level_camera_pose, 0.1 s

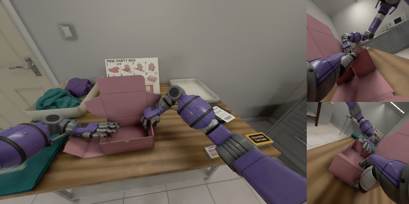R -16 420 360, -11 99 -1, -98 -11 -16, 9, tips 17 36 122, 27 60 125, 4 61 123, -12 62 121. L -243 451 294, 51 86 -7, -85 48 -22, 27, tips 51 -105 74, 26 -141 101, 5 -153 102, -17 -145 97. Base. Camera 463, 0 59 81, 100 0 0
R496605340489599499402489484009t500500500i500500500m500500500r500500500 L439613323551586493415548478027t500500500i500500500m500500500r500500500 B500500500

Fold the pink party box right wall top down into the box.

R496606340489599499402489483000t502529486i493476489m501490495r500496499 L439616323548587490414545477028t498501503i500498497r499507508
